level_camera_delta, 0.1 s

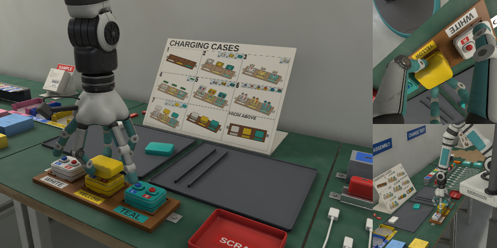R -161 299 587, 0 100 0, 52 0 85, 55, tips 0 -36 147, 101 -33 138, 21 28 147, -20 29 147, -101 -33 138. Base. Camera 370, 1 35 94, 100 -2 0

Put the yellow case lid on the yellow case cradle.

R500508501499500499485t500504498i500500500m499496499r502498499l500500500 B500500500
